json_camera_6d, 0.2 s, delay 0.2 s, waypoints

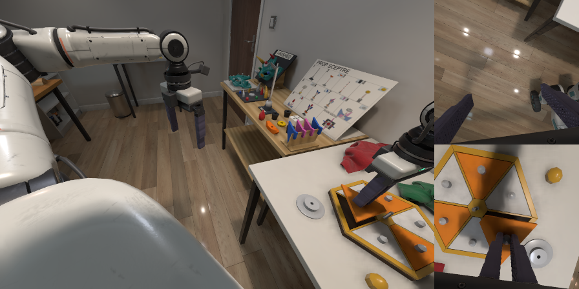R 395 150 421, 0 77 64, -95 19 -23, 15. L -102 -31 529, 0 77 64, 74 43 -52, 128. Base. Camera 468, 0 -77 -64
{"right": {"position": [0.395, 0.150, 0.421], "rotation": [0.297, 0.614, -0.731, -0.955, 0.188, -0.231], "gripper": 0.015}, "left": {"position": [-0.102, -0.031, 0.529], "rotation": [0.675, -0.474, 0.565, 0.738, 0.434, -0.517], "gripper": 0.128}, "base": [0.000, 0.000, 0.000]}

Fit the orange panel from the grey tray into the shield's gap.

{"right": {"position": [0.398, 0.171, 0.438], "rotation": [0.296, 0.645, -0.704, -0.952, 0.143, -0.270], "gripper": 0.000}, "left": {"position": [-0.103, -0.031, 0.528], "rotation": [0.675, -0.474, 0.566, 0.738, 0.434, -0.517], "gripper": 0.128}, "base": [0.000, 0.000, 0.000]}
